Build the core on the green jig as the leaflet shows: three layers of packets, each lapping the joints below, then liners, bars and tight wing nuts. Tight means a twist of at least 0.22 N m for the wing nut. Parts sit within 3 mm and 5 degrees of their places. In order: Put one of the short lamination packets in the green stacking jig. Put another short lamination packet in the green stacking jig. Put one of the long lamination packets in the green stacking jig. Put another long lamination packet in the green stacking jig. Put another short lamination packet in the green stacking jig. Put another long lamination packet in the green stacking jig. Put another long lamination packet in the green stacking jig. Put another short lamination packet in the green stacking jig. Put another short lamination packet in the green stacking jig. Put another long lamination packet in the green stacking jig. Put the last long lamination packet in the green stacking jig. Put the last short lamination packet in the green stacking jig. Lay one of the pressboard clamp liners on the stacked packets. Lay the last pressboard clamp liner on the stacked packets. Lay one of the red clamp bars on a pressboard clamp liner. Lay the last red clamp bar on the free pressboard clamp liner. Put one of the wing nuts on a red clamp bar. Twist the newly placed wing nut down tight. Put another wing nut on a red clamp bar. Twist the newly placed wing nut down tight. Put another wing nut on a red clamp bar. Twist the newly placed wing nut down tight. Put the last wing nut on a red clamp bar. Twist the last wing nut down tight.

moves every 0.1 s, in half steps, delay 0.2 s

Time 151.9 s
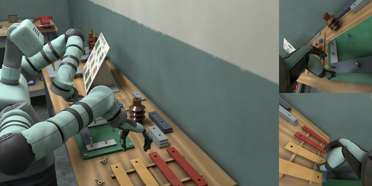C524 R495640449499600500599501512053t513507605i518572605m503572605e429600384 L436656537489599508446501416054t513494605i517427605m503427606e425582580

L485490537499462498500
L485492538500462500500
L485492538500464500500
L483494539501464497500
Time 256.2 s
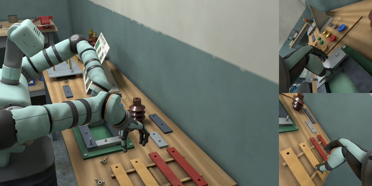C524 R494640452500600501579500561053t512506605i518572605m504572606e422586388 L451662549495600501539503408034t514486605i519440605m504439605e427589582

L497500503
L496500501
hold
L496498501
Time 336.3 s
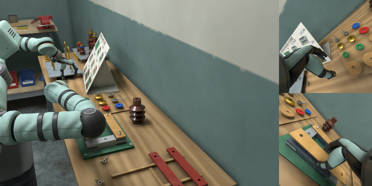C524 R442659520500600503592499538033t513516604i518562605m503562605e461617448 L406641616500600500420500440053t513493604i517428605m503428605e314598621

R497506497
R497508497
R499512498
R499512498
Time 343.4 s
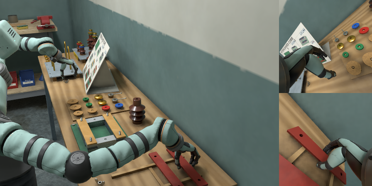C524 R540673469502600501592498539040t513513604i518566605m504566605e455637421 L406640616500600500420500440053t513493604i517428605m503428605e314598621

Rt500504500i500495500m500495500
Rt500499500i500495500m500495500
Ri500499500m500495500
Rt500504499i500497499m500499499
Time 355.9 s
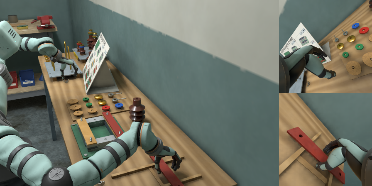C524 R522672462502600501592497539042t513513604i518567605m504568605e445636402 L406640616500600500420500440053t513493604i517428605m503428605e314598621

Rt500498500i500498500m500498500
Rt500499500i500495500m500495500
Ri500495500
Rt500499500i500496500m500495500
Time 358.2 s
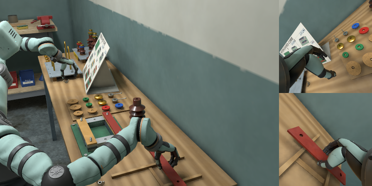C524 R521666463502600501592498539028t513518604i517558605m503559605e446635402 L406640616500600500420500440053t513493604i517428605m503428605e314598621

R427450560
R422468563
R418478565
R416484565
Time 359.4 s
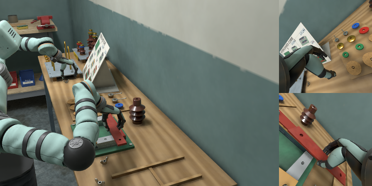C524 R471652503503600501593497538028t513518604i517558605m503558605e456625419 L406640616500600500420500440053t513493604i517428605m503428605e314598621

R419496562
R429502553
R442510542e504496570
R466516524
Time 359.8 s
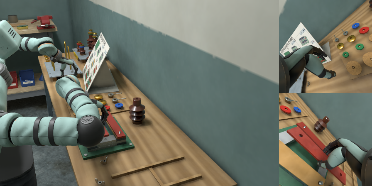C524 R453653518503600501593497538028t512518604i517558605m503559605e461619438 L406641616500600500420500440053t513493604i517428605m503428605e314598621

R486520509
R496510499
hold
hold
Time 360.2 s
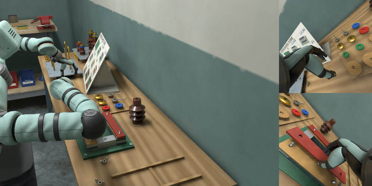C524 R447658523502600501593498538028t512518604i517558605m503559605e461619449 L406641616500600500420500440053t513493604i517428605m503428605e314598621

Rt503524493
R497494497
R489496493499502503500
R480496490497502505500
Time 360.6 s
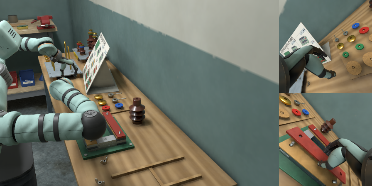C524 R447658523502600501593498538028t512518604i517558605m503559605e461619449 L406641616500600500420500440053t513493604i517428605m503428605e314598621

R478494490
R482494491
R487496492
R492496494
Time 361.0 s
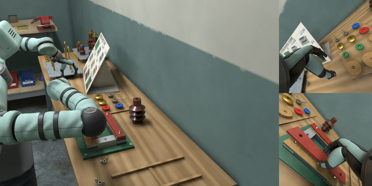C524 R443658521500600500593500537028t512518604i517558605m503558605e461617449 L406641616500600500420500440053t513493604i517428605m503428605e314598621

R497496497
R497498499
R497502499
R497504497
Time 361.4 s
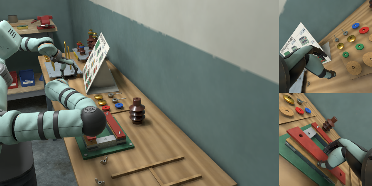C524 R442659521500600500593500537028t512518604i517558605m503558605e461616450 L406641616500600500420500440053t513493604i517428605m503428605e314598621

R499506496
R499510498
R499510498
R499506496
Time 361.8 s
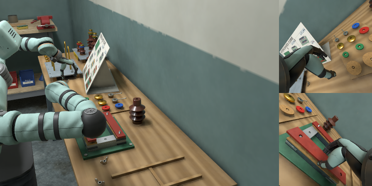C524 R442661521500600500593500537028t512518604i517558605m503558605e461618450 L406641616500600500420500440053t513493604i517428605m503428605e314598621

R497502497e499518498
R497500497
hold
hold
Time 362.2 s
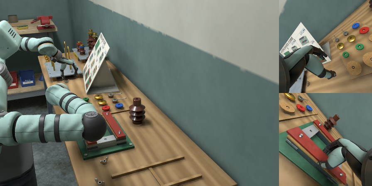C524 R442663521500600500593500537028t512518604i517558605m503558605e461621450 L406640616500600500420500440053t513493604i517428605m503428605e314598621

R497500499t501513497i500492498m500496499
Rt500499500i500499500m500499500
Ri500501500m500501500
Rt500499500i500502500m500502501
Rt500499500i500503500m500503501
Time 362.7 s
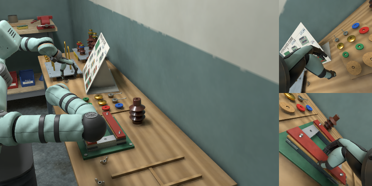C524 R442663521500600500593500537029t512516604i517558605m503558604e461622450 L406641616500600500420500440053t513493604i517428605m503428605e314598621

Rt500498500i500503500m500504501
Rt500496500i500505500m500508501
Rt500498500m501508501
Ri500503500m501504500
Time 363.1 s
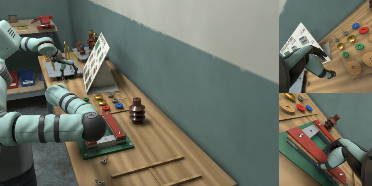C524 R442663521500600500593500537035t512514604i517562605m503561605e461622450 L406641616500600500420500440053t513493604i517428605m503428605e314598621

hold
Rm500499500
hold
hold
hold
R499498496
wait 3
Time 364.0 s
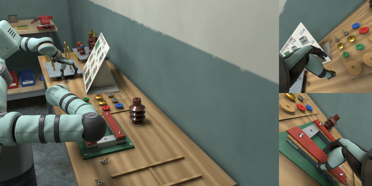C524 R442664521500600500593500537040t512512604i517565605m504566605e461622450 L406641616500600500420500440053t513493604i517428605m503428605e314598621

R499494498
R499488498t501503500i500497500m500497500
R501470496500498500500t501505500i500495500m500495500
R509454489500494500500m500495500
R529452467502488499500t500505500i500497500m500496500
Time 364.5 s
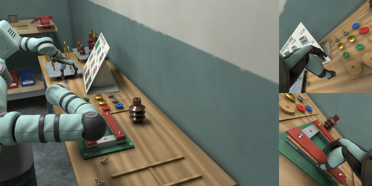C524 R442662521500600500593500537038t512513604i517564605m504565605e461621449 L406641616500600500420500440053t513493604i517428605m503428605e314598621

R553458445502480499500t500505499i500497499m500498499e492528404
R566474432500478500500t500501500i500499500m500499500e483548390
R569488429500478500500t500505499i500497499m500498499
R566494426499478498500t501512498i500492499m500495499
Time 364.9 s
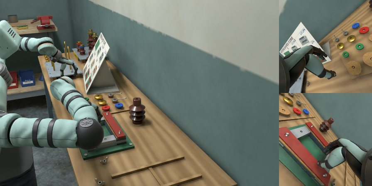C524 R450653512500600500588500548028t513519604i517559605m504560605e461620436 L405641616500600500420500440053t513493604i517428605m503428605e314598621

R560496419499478498500t500502500i500499500m500499500
R547498411499478498500t500496501i500503501m500501501e444520394
R534498405500478500500t499493501m500503501e435510399
R520498401500478500500
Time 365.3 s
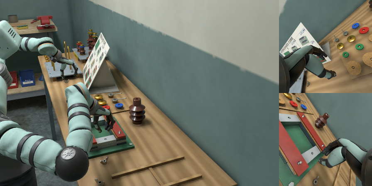C524 R465652496500600500579500562018t513525603i517555604m504557605e453628412 L406640616500600500420500440053t513493604i517428605m503428605e314598621

R508498401500478500500
R493500401497478499500e410476418
R485502402497478499500e410506431
R484512404498478501500e421550450
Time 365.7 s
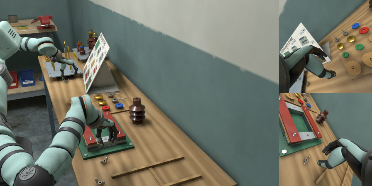C524 R468652474500600501567499574027t513519604i517559605m504560605e435626389 L406640616500600500420500440053t513493604i517428605m503428605e314598621

R485526408499478503500
R487540427499480503500
R491550453496484501500
R493544477496490501500
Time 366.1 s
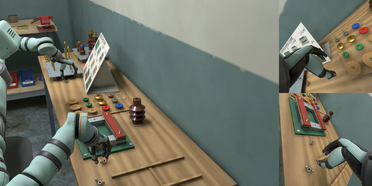C524 R465656454500600501553499585028t513519604i517560605m504560605e417635377 L406640616500600500420500440053t513493604i517428605m503428605e314598621

R496530493498496501500
R497516499
hold
hold
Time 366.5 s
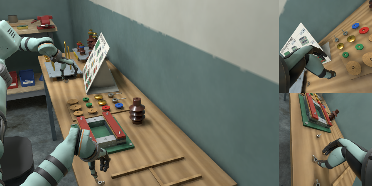C524 R465665449500600500548500588028t513519604i517560605m504560605e410644376 L406640616500600500420500440053t513493604i517428605m503428605e314598621

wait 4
R498498501
hold
hold
R494518502500496500500
R490538503500494500500
R492538501500496500500e490534509
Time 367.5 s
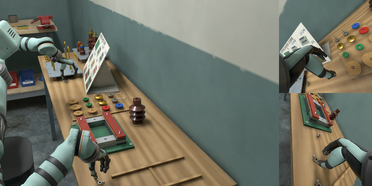C524 R465665449500600500548500588028t513519604i517560605m504560605e410645376 L406640616500600500420500440053t513493604i517428605m503428605e314598621

R496528499
R498516501
R500508500
R497504499
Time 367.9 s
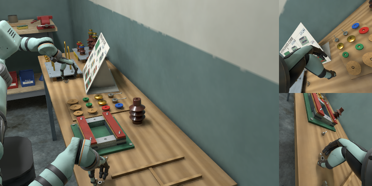C524 R463673450500600500545500589028t513519604i517560605m504560605e407651377 L406640616500600500420500440053t513493604i517428605m503428605e314598621

R497500499
hold
Rt500502500i500497500m500497500
Rt500505500i500495500m500495500
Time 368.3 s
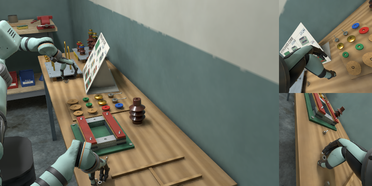C524 R464675450500600500545500589028t513519604i517560605m504560605e407652378 L406640616500600500420500440053t513493604i517428605m503428605e314598621

Rm500495500
Ri500495500m500495500
Rt500503500i500495500m500495500
Rt500503500i500495500m500495500
Rt500503500i500494500m500495500
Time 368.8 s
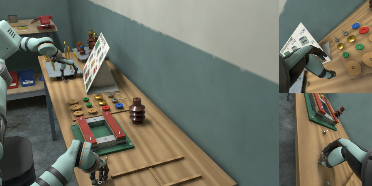C524 R464675450500600500545500589018t513524604i517554605m504554605e407652378 L406640616500600500420500440053t513493604i517428605m503428605e314598621

Rt500504500i500494500m500494500
Rt500499500i500494499m500500499
Ri500494500m500500499
Rt500503500i500497500m500497499
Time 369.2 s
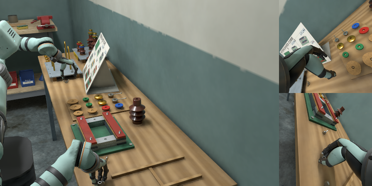C524 R464675450500600500545500589011t513526605i517548606m504550606e407652378 L406640616500600500420500440053t513493604i517428605m503428605e314598621

Rt500508498i500498499m500496499
Rt500507498i500498498
Rt500507498i500497498m500496499
Rt500506499m500495499
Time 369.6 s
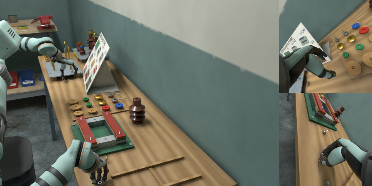C524 R464675450500600500545500589008t513526605i518545605m503549606e407652378 L406640616500600500420500440053t513493604i517428605m503428605e314598621

hold
hold
R499472498t500507498
R497442499
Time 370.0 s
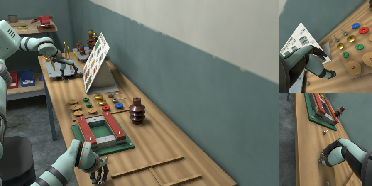C524 R464675450500600500545500589008t513526605i518544605m503549606e407652378 L406640616500600500420500440053t513493604i517428605m503428605e314598621

R497418505i500498500m501495498e529444493
R493406517e537434496
R482422548
R472450581
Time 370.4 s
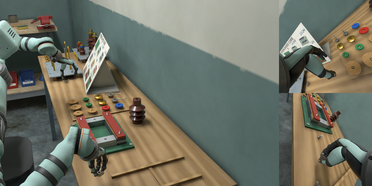C524 R463661451500600500545500589008t513526605i518544605m503549606e411644376 L406640616500600500420500440053t513493604i517428605m503428605e314598621

R467474599e566420529
R465488604e572434542
R464494602503506501500e584476559
R463496600504514501500e594514581
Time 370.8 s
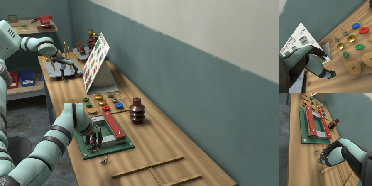C524 R458652469500600499545501589008t513526605i518544605m504549606e423626379 L406640616500600500420500440053t513493604i517428605m503428605e314598621

R465496604504522499500e604530607
R463496607502530499500e604522630
R462496609502532499500e593504649
R461494607501532497500e574484657
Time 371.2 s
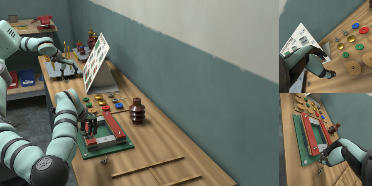C524 R450652491499600499557501582008t513526605i518544605m504549606e443625397 L406640616500600500420500440053t513493604i517428605m503428605e314598621

R461496607501534497500e555470663
R461496607502534499500e532458662
R461496605502534499500e512452658
R461496601501534497500e494450649
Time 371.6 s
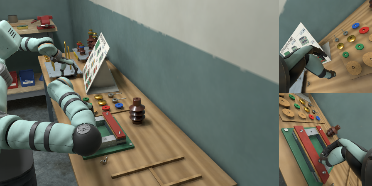C524 R443652515499600499576501564008t513526605i518544605m504549606e460621430 L406641616500600500420500440053t513493604i517428605m503428605e314598621

R467496591501530497500e481458628
R472498574502524499500
R478502549502516499500
R488506527502510499500
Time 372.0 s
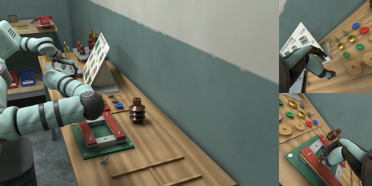C524 R436652536500600499590501544008t513526605i518544605m504549606e459609462 L406641616500600500420500440053t513493604i517428605m503428605e314598621

R494504513
hold
hold
hold
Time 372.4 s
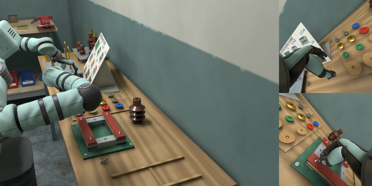C524 R434653542500600500593501538008t513526605i518544605m504549606e456606472 L406641616500600500420500440053t513493604i517428605m503428605e314598621

R494510500499500490500
R492520502497500484500
R494520502498500488500
R496514499499500496500
R497510497
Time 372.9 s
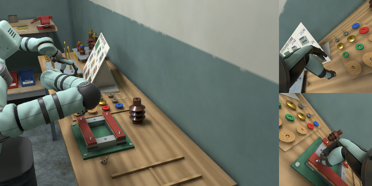C524 R433656543506600499592495538008t513526605i518544605m504549606e454606475 L406640616500600500420500440053t513493604i517428605m503428605e314598621

R499506496
R499504496
R499502498
R499502498
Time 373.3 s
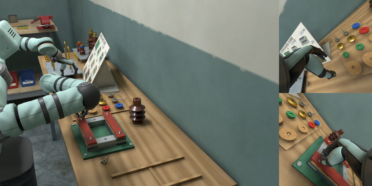C524 R433659543508600498592494538008t513526605i518544605m504549606e454607477 L406641616500600500420500440053t513493604i517428605m503428605e314598621

R497502497
hold
R497500499
hold
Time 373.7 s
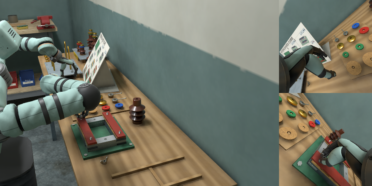C524 R433660543508600498592494538007t513526604i518544605m504549606e454608477 L406640616500600500420500440053t513493604i517428605m503428605e314598621

hold
Rt499504499i500499499m500496498
Rt500501500i500499500m500498500
Rt500499500i500501500m500501500
Rt500499500i500501500m500501500
Rt500498500i500502500m500502500
Rt500497500i500503500m500502500
Rt500494500i500508500m500507499
Rt500491500i500514500m500510499
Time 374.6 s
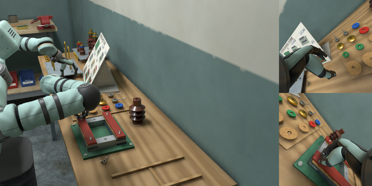C524 R433660543507600498592494538011t513525605i518546605m504551607e454608477 L406641616500600500420500440053t513493604i517428605m503428605e314598621

Rt500494500m500508499
Rt500498500
hold
hold
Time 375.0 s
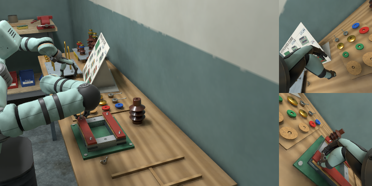C524 R433660543507600498592494538028t513518605i518557605m504560606e454608477 L406640616500600500420500440053t513493604i517428605m503428605e314598621

R501496497501500502500t500499500i500502500m500501500
R507492502502500508500t500497500i500503500m500503500
R511490509504500513500e511532484
R514490517503500510500e506532494
